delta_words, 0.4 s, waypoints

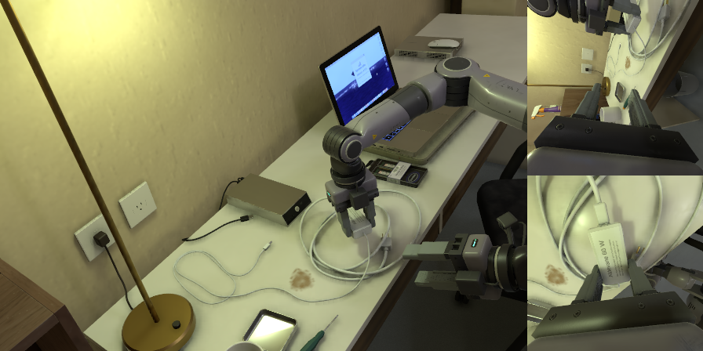R 80 706 788, 7 100 -1, 96 -7 29, 46. L 152 625 577, -79 34 50, 30 94 -17, 50. Camera 780, -10 56 82, 98 18 0

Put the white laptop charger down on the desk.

R right 3 down 24 away 28 ccw 5 tipleft 2 close 10 L right 1 tipaway 0
